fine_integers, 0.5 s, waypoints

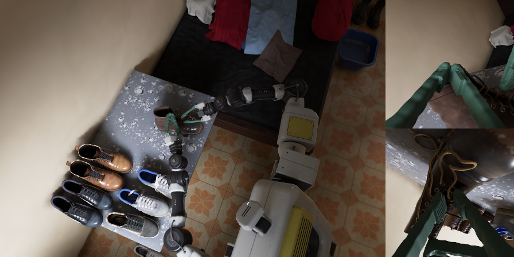R 682 -425 108, 73 34 -59, -66 57 -49, 12. L 740 -379 193, 54 -84 5, -58 -41 -71, 0. Camera 352 135 1540, 17 -34 -93, -93 -38 -4
68249,-42465,10768,-11422,18831,-1168,1200,73971,-37891,19285,12928,-16142,21530,0

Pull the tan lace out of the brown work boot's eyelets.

68317,-42541,10656,-11404,18834,-1175,137,73969,-38042,18687,12974,-16215,21442,43
